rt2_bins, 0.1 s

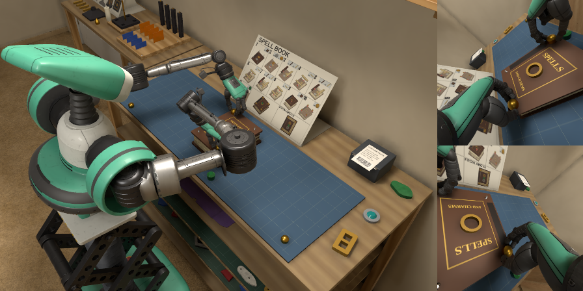R 456 -74 92, -2 0 -100, 65 -76 -1, 25, tips 17 26 123, 25 67 126, 6 64 124, -10 43 56, -22 42 51. L 633 50 91, 0 2 -100, -10 99 1, 22, tips 15 -28 124, 24 -66 125, 6 -66 125, -10 -43 56, -22 -42 51. Base. Camera -193 -859 1081, 46 56 -70, 77 -63 0

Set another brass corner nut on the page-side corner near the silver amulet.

0 128 128 128 129 129 163 190 128 128 128 128 128 128 128 129 129 128 128 128 128 128 128 128 128 128 128 128 163 191 128 128 128 128 127 128 128 127 128 128 128 128 128 128 128 128 128 128
